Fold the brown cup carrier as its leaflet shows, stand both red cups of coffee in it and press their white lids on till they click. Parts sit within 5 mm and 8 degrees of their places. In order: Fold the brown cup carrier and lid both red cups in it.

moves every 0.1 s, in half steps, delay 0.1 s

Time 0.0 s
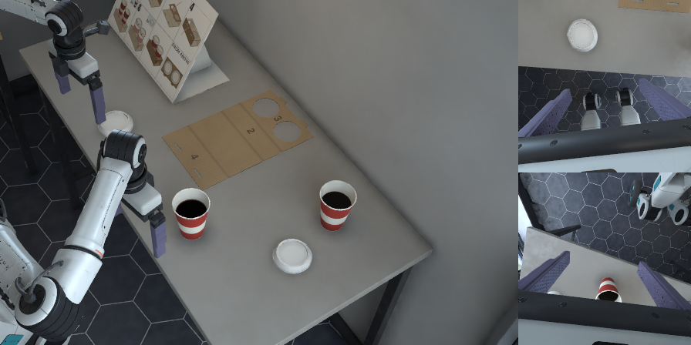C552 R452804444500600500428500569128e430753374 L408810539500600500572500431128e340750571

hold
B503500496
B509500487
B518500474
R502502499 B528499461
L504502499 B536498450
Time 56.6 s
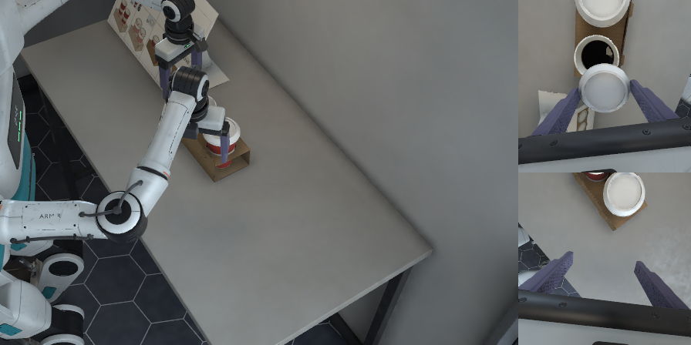C552 R480812506503599515598499483116e449770431 L467823569500600500436500423095e403765606

L551512470
L544518474499500498500
L530522482
L514526492
L503528497
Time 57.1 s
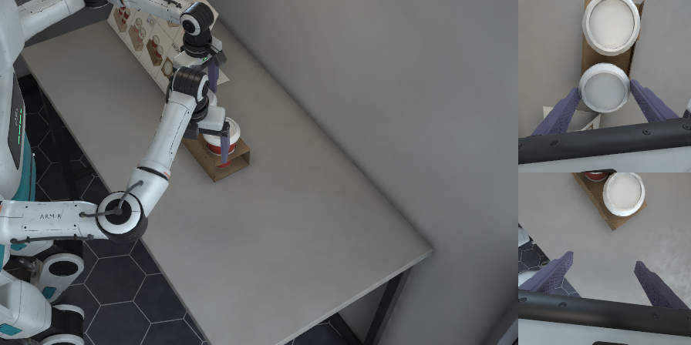C552 R480812506503599515598499483116e450770431 L477828563500600500436500423095e411767599

L500522500
L500514500
L500514500
L500520500e502504499
L500528500e502502499
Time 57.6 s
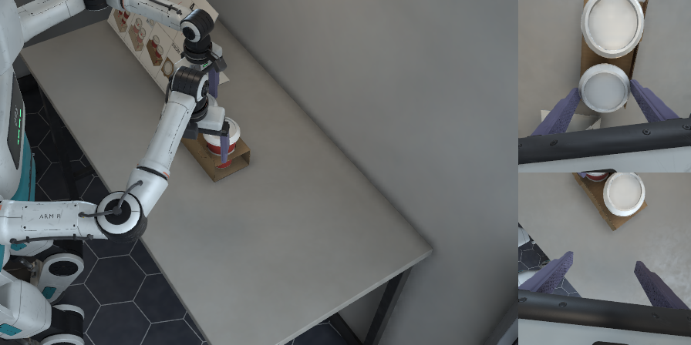C552 R479812506503599515598499483116e450770431 L477831563501600500436500423095e411768599

L500534500e499510502
L500536500
hold
hold
hold
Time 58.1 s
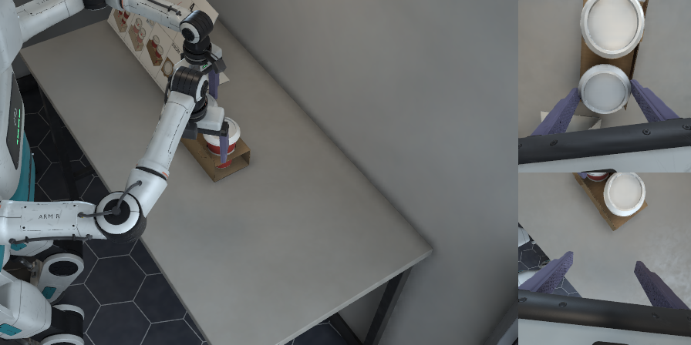C552 R479812506504599515598499483116e450771431 L477832563501600500436501423095e411768599

L500516500
L500502500500500500500
L500494500
L500486500
hold
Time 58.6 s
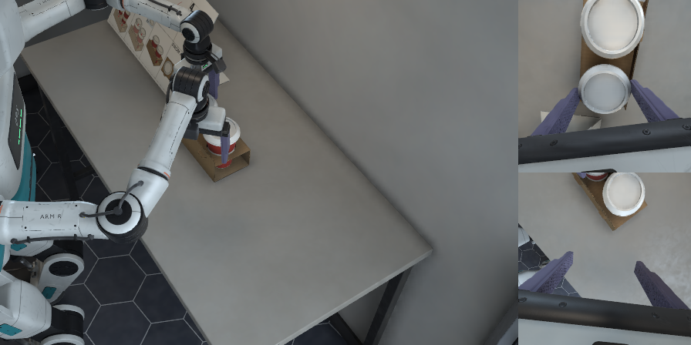C552 R480812506503599515598499483116e449771431 L477831563501600500436500423095e411768599

L500492500
hold
hold
L500504500
L500510500
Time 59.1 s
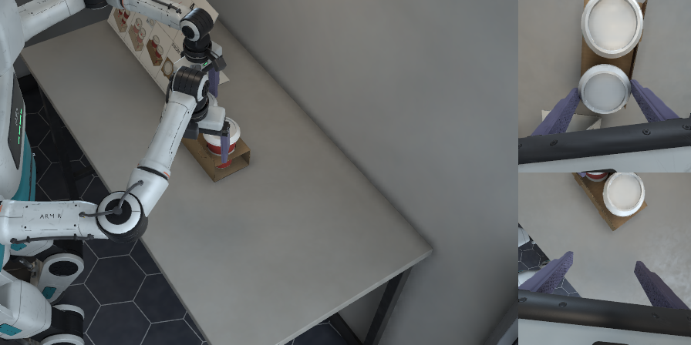C552 R480812506503599515598499483116e450770431 L477831563501600500436501423095e411768599

L500510500
L500506500500500500521
hold
hold
hold
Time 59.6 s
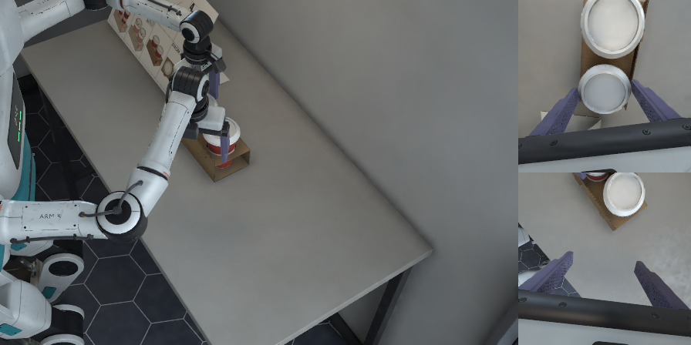C552 R480812506503599515598499483116e449770431 L477832563501600500436501423116e411768599

L500498500
L500484500
L498464501
L492446500
L481436500
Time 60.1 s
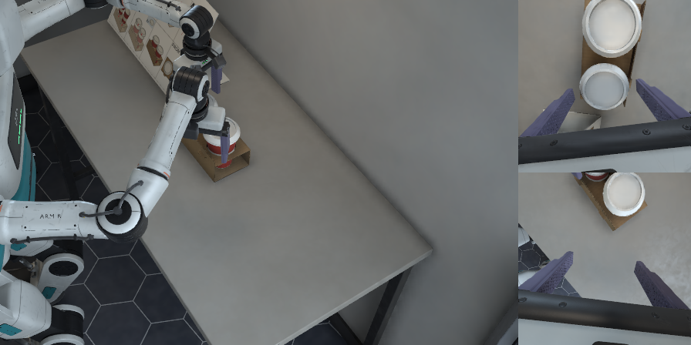C552 R480812506503599515598499483116e449770431 L476825563501600500436501423116e410766599

L454446501e473472523
L429462501e457478538
L413470502
L408472501
L409474503
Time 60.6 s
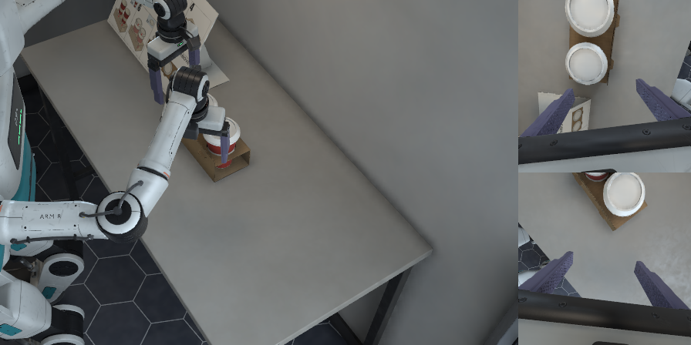C552 R480812506503599515598499483116e449771431 L458814563502600500436501423116e399761609

L417478502
L435484501499500502500
L458490500
L479494500
hold
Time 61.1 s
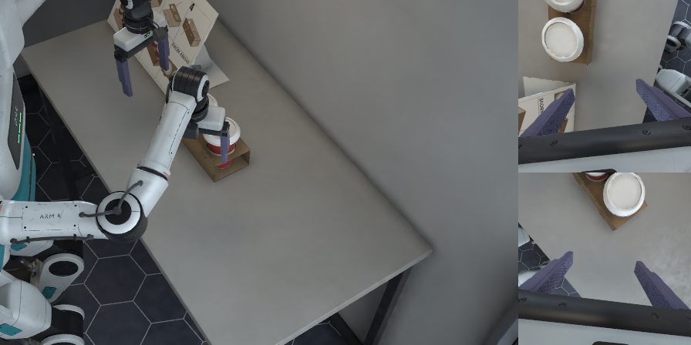C552 R480812506503599515598499483116e450771431 L443810563502600500436501423116e390761615

hold
hold
hold
hold
hold
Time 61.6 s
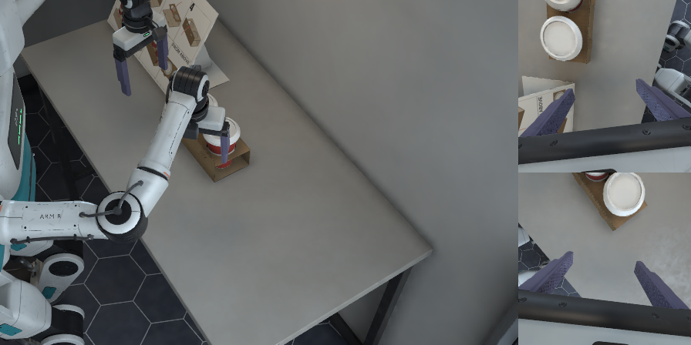C552 R480812506503599515598499483116e449771431 L443810563501600500436500423116e390761615

hold
hold
hold
hold
hold
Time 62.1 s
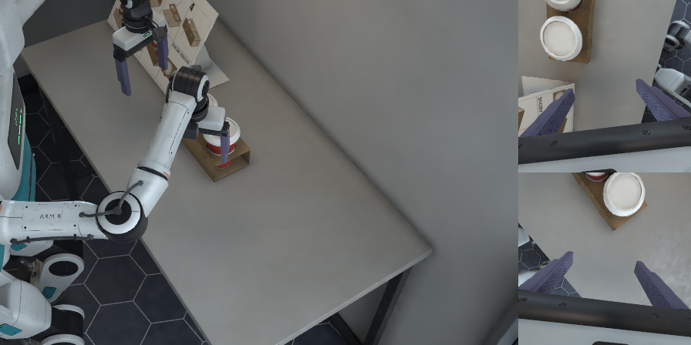C552 R480812506503599515598499483116e449771431 L443810563501600500436500423116e390761615

done
